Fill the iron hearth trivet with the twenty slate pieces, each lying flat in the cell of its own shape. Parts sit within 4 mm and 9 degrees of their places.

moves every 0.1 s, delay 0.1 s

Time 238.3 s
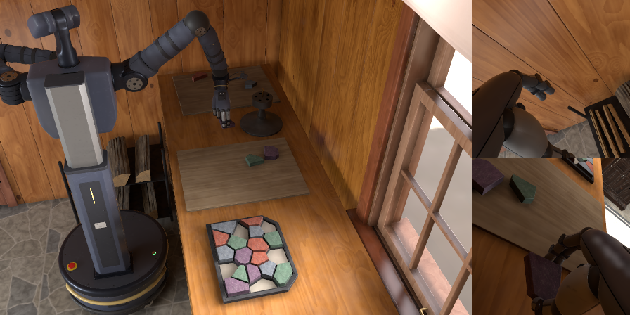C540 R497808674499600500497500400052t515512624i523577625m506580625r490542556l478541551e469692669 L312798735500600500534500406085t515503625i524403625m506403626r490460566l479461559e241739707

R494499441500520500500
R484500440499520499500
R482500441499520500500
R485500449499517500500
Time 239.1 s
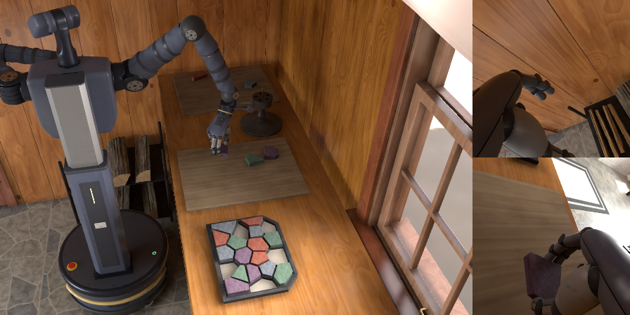C540 R490809632500600500450500414052t515512624i523577625m506580625r490542556l478541551e467690655 L312798735500600500534500406085t515503625i524403625m506403626r490460566l479461559e241739707

hold
R500499500499500500500
hold
hold
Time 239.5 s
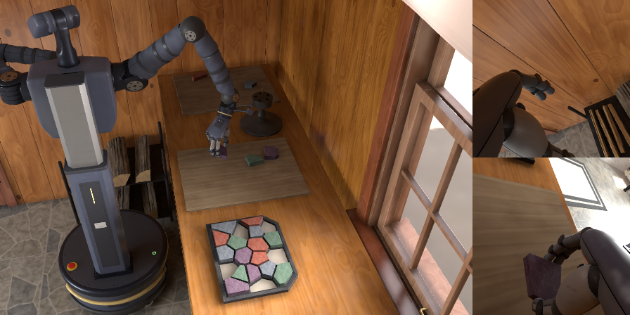C540 R489809631500600500449500414052t514512625i524577626m507580625r490543556l478541551e467690656 L312798735500600500534500406085t515503625i524403625m506403626r490460566l479461559e241739707

Rt502514498i500494499m499493499 B495500500
B486500500
R500500498 B475500499
B465500499
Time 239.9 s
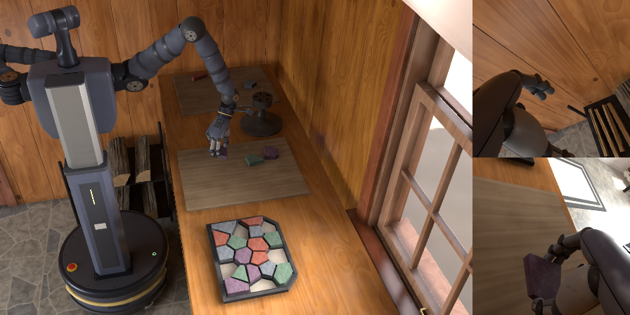C540 R490809628500600499449499414052t515512624i524577626m506580625r490543556l478541551e468690650 L313798732500600499534499406085t515503625i524403625m506403626r490460566l479461559e242739702

B456500498
B449500498
B443500498
B438500498
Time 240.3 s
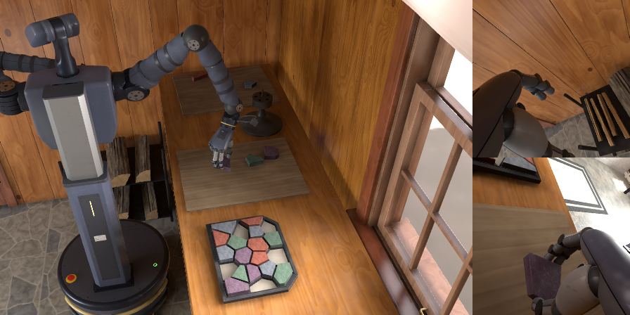C540 R494809607500600499448499414052t515512624i524577626m506580625r490543556l478541551e472690628 L317798712500600500533500406085t515503625i524403625m506403626r490460566l479461559e246739681

B435500498
B433500498
B432500498
B433500497
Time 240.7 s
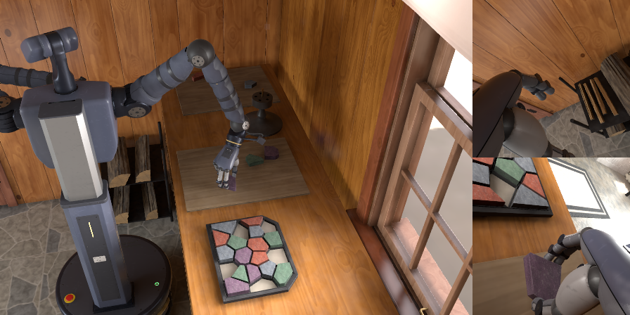C540 R500809578500600500448500415052t515512624i524577626m506580625r490543556l478541551e478690599 L323798684500600500533500406085t515503625i524403625m506403626r490460566l479461559e252739653

B437500497
B441500498
B447500498
B454500499
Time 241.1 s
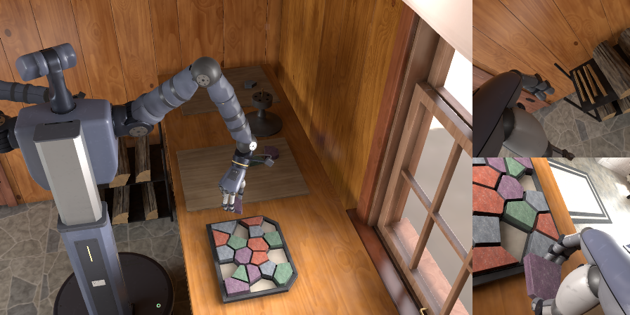C540 R504809553500600500447500415052t515512624i524577626m506580625r490543556l478541551e482690578 L329798660500600500532500405085t515503625i524403625m506403626r490460566l479461559e256739634

B462500499
B471500499
B482500499
B492500500
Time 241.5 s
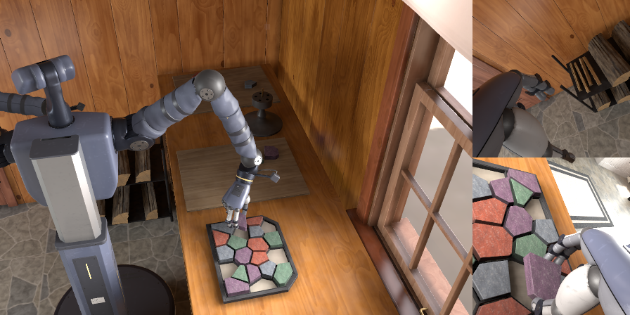C540 R507809535500600500447500415052t515512624i524577626m506580625r490543556l478541551e485690559 L332798642500600500532500405085t515503625i524403625m506403626r490460566l479461559e260739616

hold
hold
hold
hold
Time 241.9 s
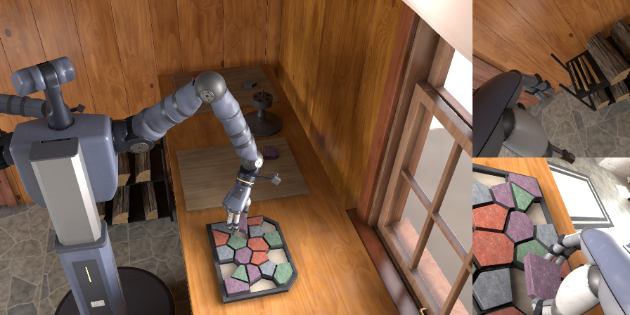C540 R507809534500600499447499415052t515512624i524577626m506580625r490543556l478541551e485690559 L332798642500600500532500405085t515503625i524403625m506403626r490460566l479461559e260739615

hold
hold
hold
R501504501
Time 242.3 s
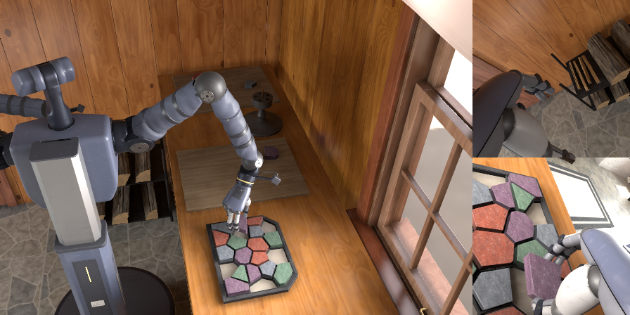C540 R507809534500600500447500415052t515512624i524577626m506580625r490543556l478541551e485690559 L332798642500600500532500405085t515503625i524403625m506403626r490460566l479461559e260739615

R502508502
R503509503500501500500
R502508502
R501504501
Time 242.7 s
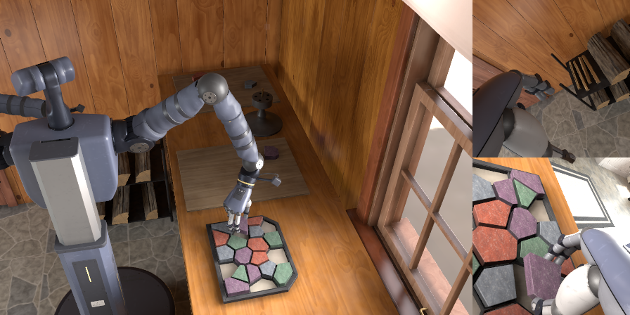C540 R508812535500600499447499415052t515512624i524577626m506580625r490543556l478541551e488693560 L332798642500600500532500405085t515503625i524403625m506403626r490460566l479461559e260739615

hold
hold
R500504500501500501500i498493499m500493499
R500508500
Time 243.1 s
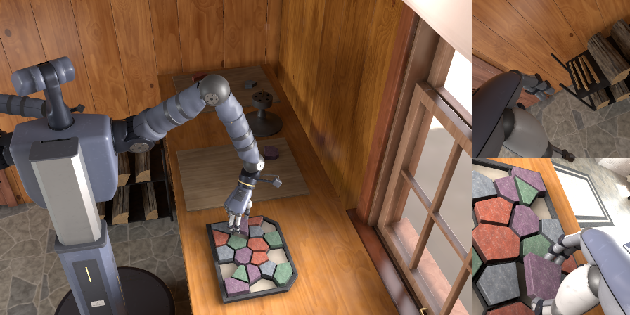C540 R509813535500600500446500416052t515512624i524577626m506580625r490543556l478541551e489694560 L332798642500600500532500405085t515503625i524403625m506403626r490460566l479461559e260739615

R500509499501500501500
R500507499
R500504500
hold
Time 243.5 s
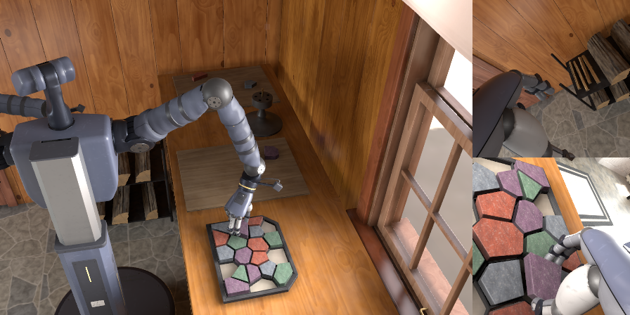C540 R509817535498600501446500416052t515512624i523577626m506580625r490543556l478541551e491697560 L332798642500600500532500405085t515503625i524403625m506403626r490460566l479461559e260739615

hold
R500500500t501511499i500495499m500495499
R500501500t500504500i500498500m500498500
Rt500499500i500501500m500501500
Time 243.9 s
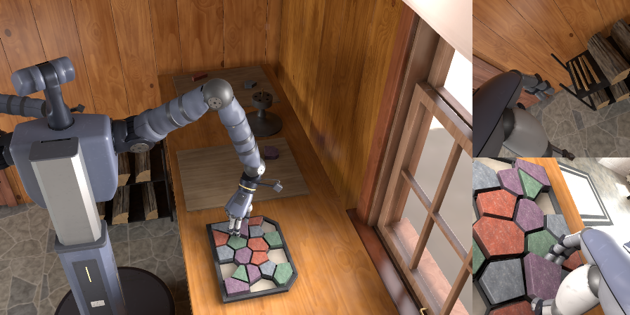C540 R509818535498600501446500416052t515512624i523577626m506580626r490543556l478541551e491697560 L332798642500600500532500405085t515503625i524403625m506403626r490460566l479461559e260739615

R500498500t500498500i500502500m500502500
R499497500t500497500i500504500m500503500
R499496500t500495500i500508500m500506500r500499501l500499501
R500494500t500489500i500514500m500512500r500499502
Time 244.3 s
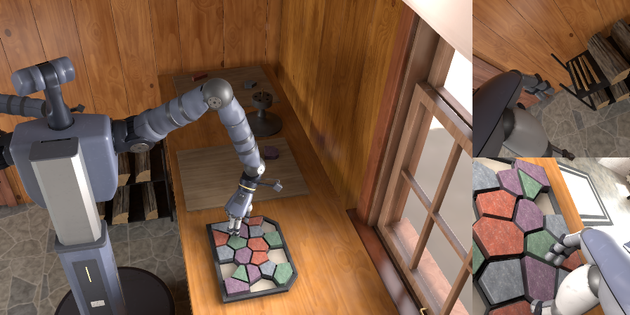C540 R509817535498600501446500416060t515508624i523582626m506584626r490542556l478541551e490696560 L332798642500600500532500405085t515503625i524403625m506403626r490460566l479461559e260739615

R500491501500499500500t500492500i500512500r500498506l500499504
R502488507500495500500r500499504
R505487517500490500500l501499506
R510490534500481500500r500500502
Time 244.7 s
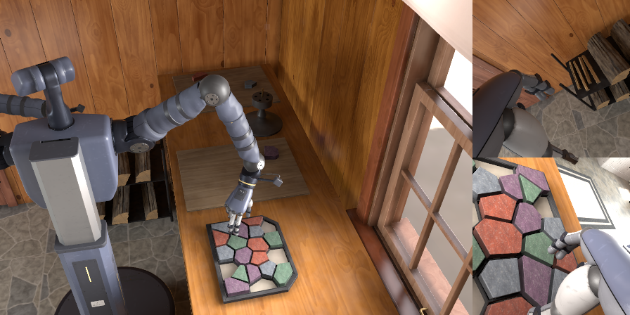C540 R510812539499600501453500412079t515500624i523594626m506594626r490541561l478540556e488692561 L332798642500600500532500405085t515503625i524403625m506403626r490460566l479461559e260739615

R515494549500473500500l501499504e498494521
R518497558500468500500r500500502l500500502e500498522
R519498561500466500500r500500502l500500501e501500522
R519498562500465499500r500500502e502502521
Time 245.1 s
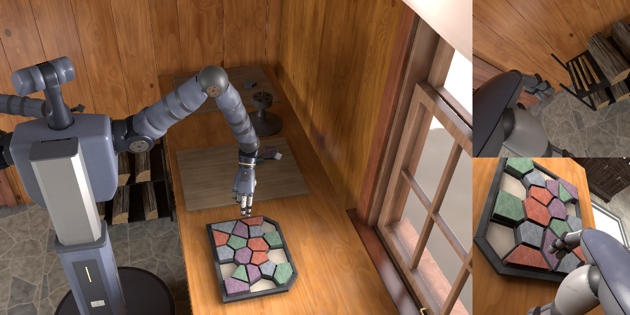C540 R517810562498600500497499400079t515500624i523594626m506594626r490541564l478539559e487691571 L332798642500600500532500405085t515503625i524403625m506403626r490460566l479461559e260739615

R519498562501464499500r500500502
R519500562501464500500r500500502
R520501562501465500500
R520501562501465499500
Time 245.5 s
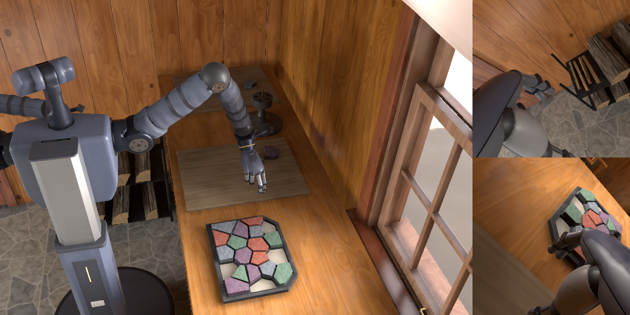C540 R525810586499600499543500410079t515500624i523594626m506594626r490540566l478539559e489693577 L332798642500600500532500405085t515503625i524403625m506403626r490460566l479461559e260739615

R520501563501465499500
R519502563501465500500
R520502562501464500500
R520503561501464499500
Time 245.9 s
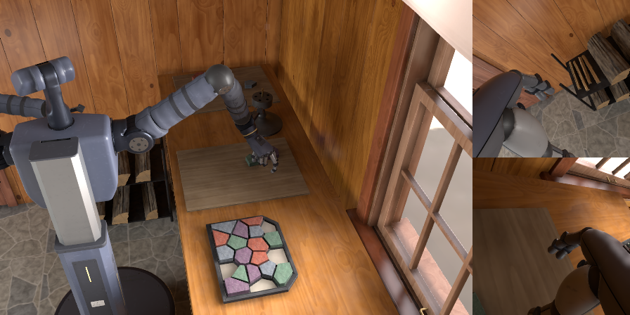C540 R534810617499600499587500450079t515500624i523594626m506594626r490541566l478539559e493700584 L332798642500600500532500405085t515503625i524403625m506403626r490460566l479461559e260739615

R520504560501465499500
R517505553501470500500
R514504542501476500500
R510504528501483500500
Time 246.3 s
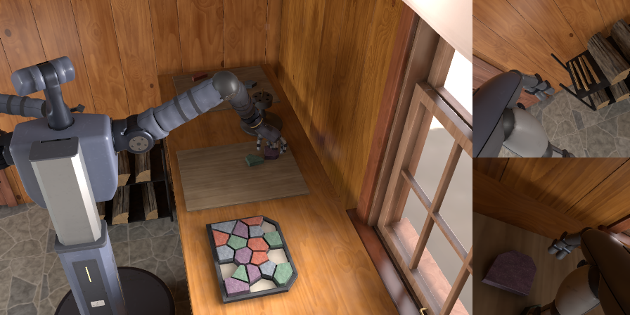C540 R541812640500600499600500493079t515500624i523594626m506594626r490541566l478539559e497708588 L332798642500600500532500405085t515503625i524403625m506403626r490460566l479461559e260739615

R507503517501489500500
R503502507
R501500502
hold
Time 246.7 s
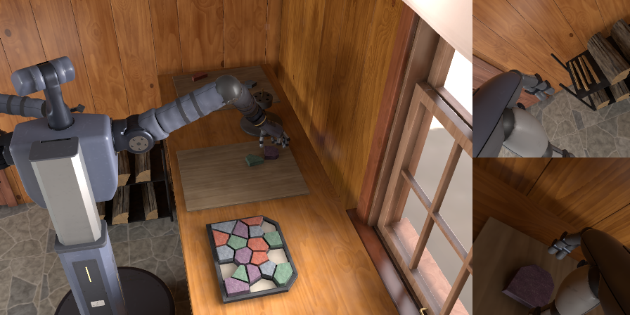C540 R543813645500600500600500503079t515500624i523594626m506594626r490541566l478539559e498711588 L332798642500600500532500405085t515503625i524403625m506403626r490460566l479461559e260739615

hold
R500500499
hold
R500500499
R501500499
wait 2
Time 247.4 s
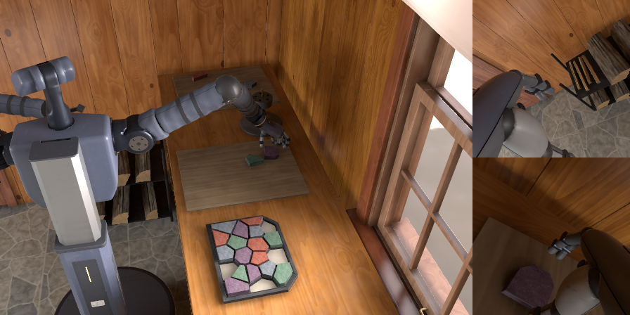C540 R544813645500600500600500503079t515500624i523594626m506594626r490541566l478539559e498711588 L332798642500600500532500405085t515503625i524403625m506403626r490460566l479461559e260739615

hold
R498506499t500505500i500496500m500495500
R497513499500501500500
R497516499t500505500m500495500
R499516500500501499500t500505500i500496500m500495500
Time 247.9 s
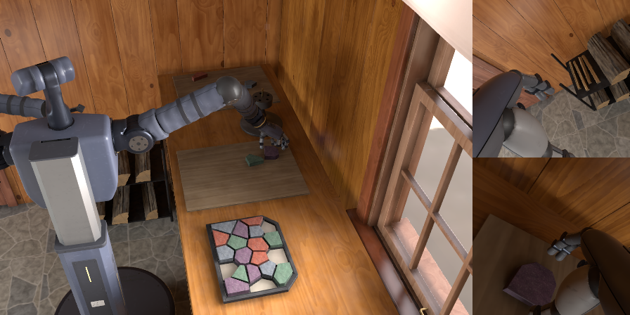C540 R543817644500600500600500502071t515504624i523590626m506590626r490541566l478539559e499714589 L332798642500600500532500405085t515503625i524403625m506403626r490460566l479461559e260739615

R500512500t500505500m500495500
R499508500t500505500i500496500m500495500
R500503500t500504500i501496500m500495500
R500501500t500504500i501496500m500495500
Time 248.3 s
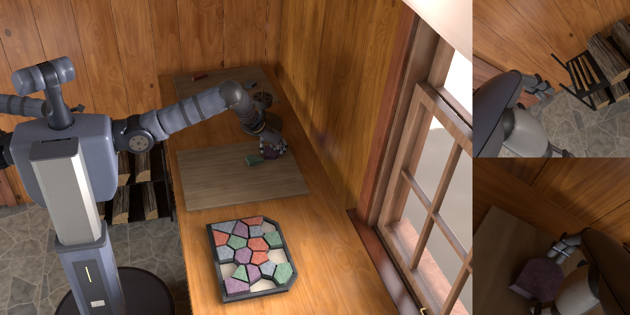C540 R542822644500600500600500501060t515510624i523586626m506583626r490541566l478539559e500717589 L332798642500600500532500405085t515503625i524403625m506403626r490460566l479461559e260739615

Rt500499500i500496500m500494500
Ri500496500m500500499
Ri500495500
Ri500495500
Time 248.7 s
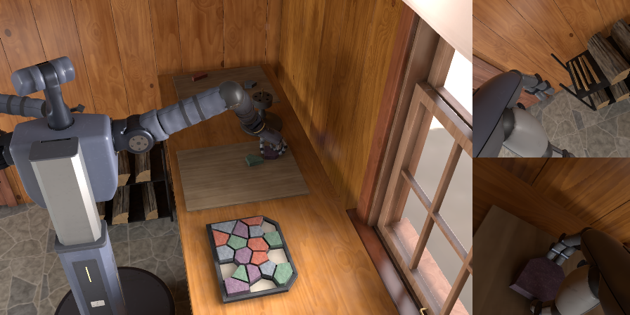C540 R543822644500600500600500501057t516509624i524581626m506581625r490541566l478539559e500717589 L332798642500600500532500405085t515503625i524403625m506403626r490460566l479461559e260739615

Rt500501500i500499500
Rt500507500i499498500m500497500r500500499
Rt500512499i499496499m500495499r500500497l501500497
Rt500514499i499494499m500494499
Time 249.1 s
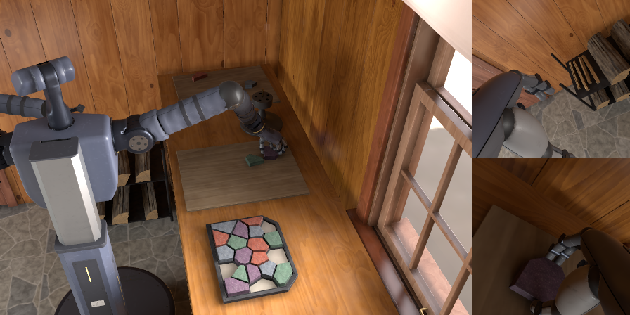C540 R543822645500600500600500501055t515510624i523580626m506580625r490541565l479539559e500717590 L332798642500600500532500405085t515503625i524403625m506403626r490460566l479461559e260739615

R500498500r500500497
R500490500t501514499i500492499m500493499r500500497l501500498
R500481498500501500500l501501498
R499476492500505500500r500500497l500500498
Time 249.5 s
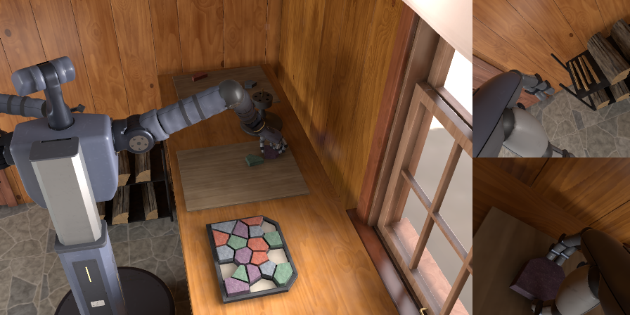C540 R543818644500600500600500501054t515511624i524579625m506580625r490540561l479539555e499714589 L333798642500600500532500405085t515503625i524403625m506403626r490460566l479461559e260739615

R498477483500510500500l500500498
R499484467500520500500r500501497l500500498
R499492452500529501500
R499496443500535501500
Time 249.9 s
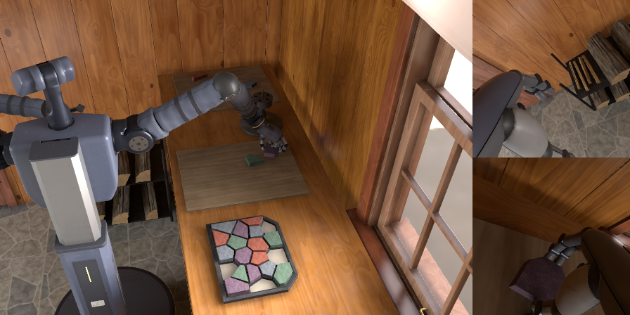C540 R542812634500600500598500479054t515511624i524579625m506580625r490541558l479540553e496707587 L332798642500600500532500405085t515503625i524403625m506403626r490460566l479461559e260739615

R499496439500538500500r500501498l500501499
R498497437500539500500
R498497437499538500500
R498498438499538500500r499501499l500501499
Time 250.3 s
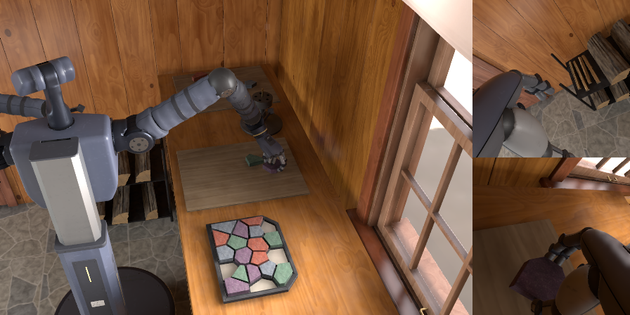C540 R541810607500600501571501430054t515511624i524579625m506580625r490542557l479541552e494701583 L332798642500600500532500405085t515503625i524403625m506403626r490460566l479461559e260739615

R498499438499539501500
R499499437500539501500
R499499437500538500500
R498500438499538500500
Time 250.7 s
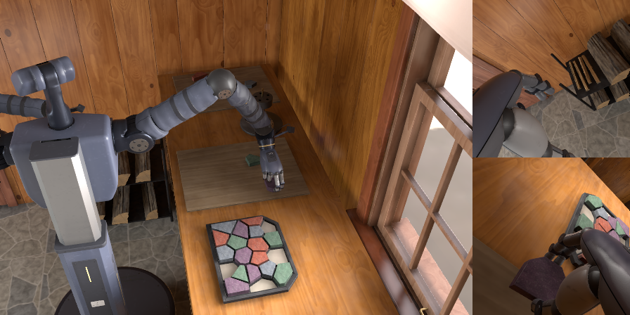C540 R541810580500600501521501402054t515511624i524579625m506580625r490543556l478542551e493699578 L332798642500600500532500405085t515503625i524403625m506403626r490460566l479461559e260739615

R498500438499538501500
R498500438500538501500e507512479
R499500438500538500500e508515477
R498501438499538500500e509518478
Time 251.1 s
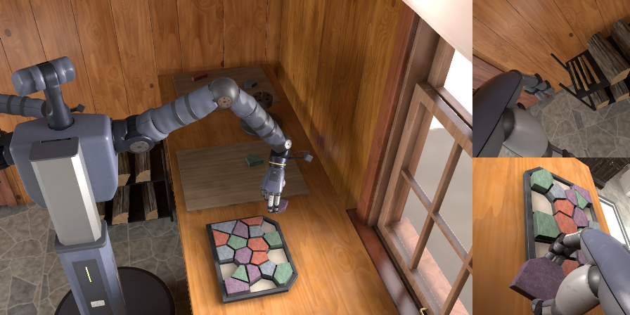C540 R540811550500600501457501410054t515511624i524579625m506580625r490543556l478542551e496704568 L332798642500600500532500405085t515503625i524403625m506403626r490460566l479461559e260739615

R498502438499538500500
R498502440499537500500
R499502442500535500500
R499501452500529500500e502529461
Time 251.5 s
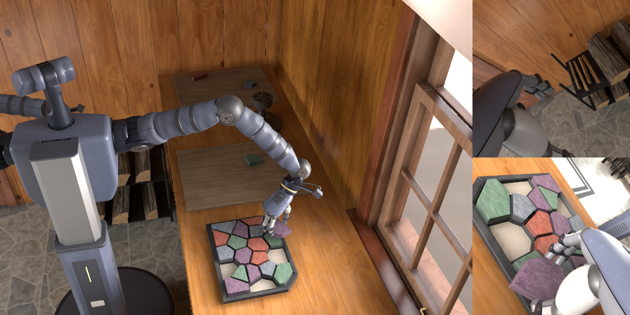C540 R539812524500600501416501446054t515511624i524579625m506580625r490543556l478542551e500716557 L332798642500600500532500405085t515503625i524403625m506403626r490460566l479461559e260739615

R499501463499522500500e494526449
R498502469499518500500e491526450
R498502477499513500500e492523464
R498503486499508500500e496516481
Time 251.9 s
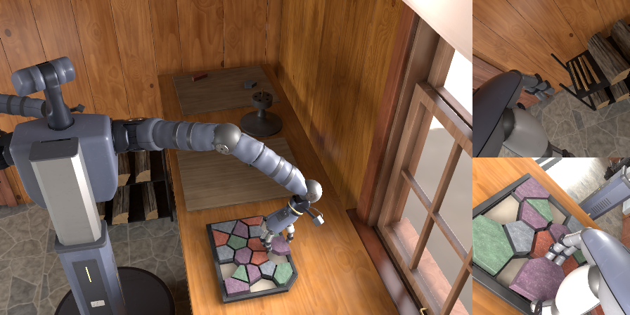C540 R539813511500600501404500470054t515511624i524579625m506580625r490543556l478542551e498724541 L332798642500600500532500405085t515503625i524403625m506403626r490460566l479461559e260739615

R499502494499504500500e498508492
Re499502497
hold
hold
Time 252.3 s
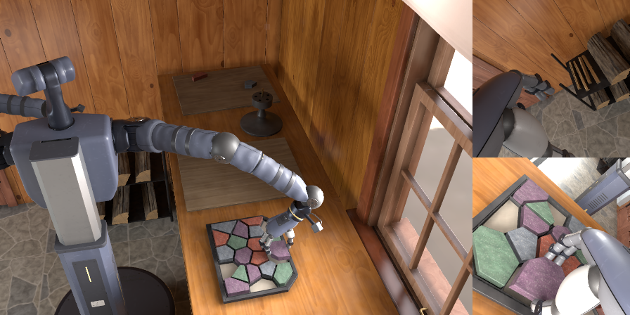C540 R539814509500600500403500476054t515511624i524579625m506580625r490543556l478542551e496729536 L332798642500600500532500405085t515503625i524403625m506403626r490460566l479461559e260739615

hold
hold
R500499501
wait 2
R499503501
R499507501
